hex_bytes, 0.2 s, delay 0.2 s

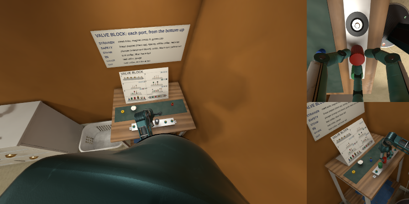R -40 756 302, 1 100 -2, -36 -1 -93, 35, tips 0 -27 153, 22 13 152, -22 12 152. Base. Head 20 57. Camera 844, 0 84 54, 100 0 0

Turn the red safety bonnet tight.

8007F58068007FC7DEE6180088B7BE7537997958C0795792800800800800800
